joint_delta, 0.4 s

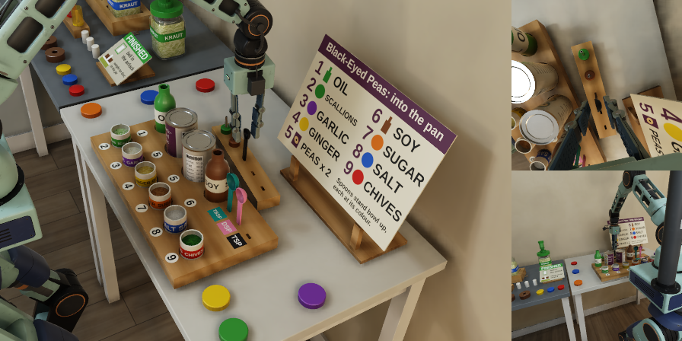R joints -8 41 -11 86 9 53 -89, 592 5 115, 0 0 -100, 99 -12 0, 33. Torso joints 352. Base. Camera 21 -940 951, 41 64 -65, 86 -50 5

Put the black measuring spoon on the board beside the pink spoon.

R501506502502501491499474 B500500500
